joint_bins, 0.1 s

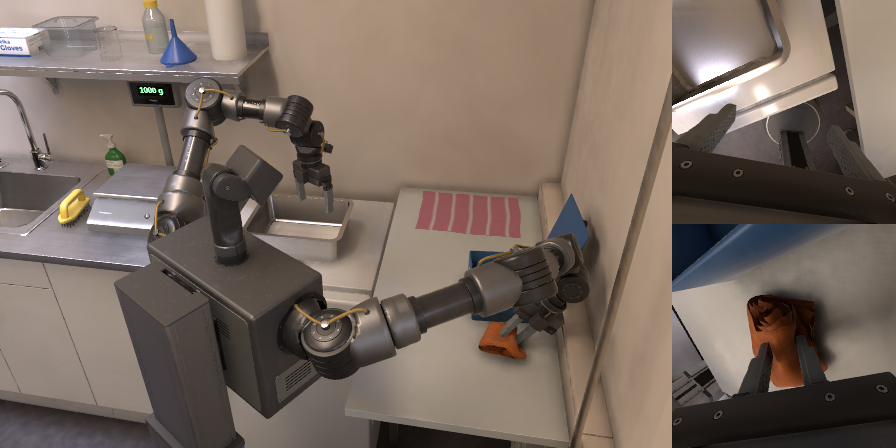R joints 107 35 -138 61 -68 61 -99, 555 -381 40, -29 44 -85, 46 -71 -53, 30. L joints 134 30 -119 107 -71 36 -20, 495 227 213, 0 -7 -100, -7 -100 7, 110. Torso joints 703. Base. Camera -477 -833 1055, 59 60 -54, 69 -72 -4

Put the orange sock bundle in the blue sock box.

135 131 132 137 126 112 134 69 128 128 128 129 128 128 128 255 128 128 128 128
